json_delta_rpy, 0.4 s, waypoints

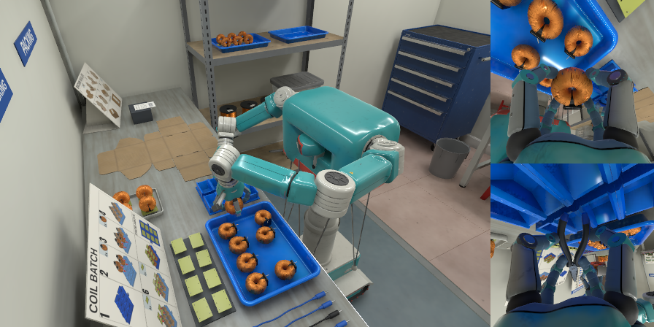R 468 -83 890, 40 59 -70, -22 80 55, 41, tips 0 -32 122, 38 0 122, 0 22 121, -19 0 121. L 508 98 930, -17 -18 -97, 98 -14 -14, 56, tips 0 35 123, 36 0 122, 0 -34 123, -33 0 123. Base. Camera 795 757 1604, -37 -73 -58, -88 47 -2

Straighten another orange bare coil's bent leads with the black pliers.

{"right": {"position": {"x": -0.1, "y": 0.3, "z": 0.7}, "grip": 0.21, "thumb": {"thumb_x": -1.0, "thumb_y": 10.7, "thumb_z": -3.9}, "index": {"index_x": -22.0, "index_y": 14.0, "index_z": -6.1}, "middle": {"middle_x": -10.0, "middle_y": -31.0, "middle_z": -22.0}, "ring": {"ring_x": 36.0, "ring_y": 6.0, "ring_z": -33.0}}, "left": {"position": {"x": -39.3, "y": 81.7, "z": -22.9}, "rotation": {"roll": 5.1, "pitch": -5.9, "yaw": -23.9}, "grip": 0.32, "thumb": {"thumb_x": 0.0, "thumb_y": -19.3, "thumb_z": -6.6}, "index": {"index_x": -27.0, "index_y": 3.0, "index_z": -9.0}, "middle": {"middle_x": 3.0, "middle_y": 25.2, "middle_z": -9.0}, "ring": {"ring_x": 24.0, "ring_y": 3.0, "ring_z": -9.0}}, "base": {"forward": -0.2, "left": 0.0, "turn_left": 0.0}}
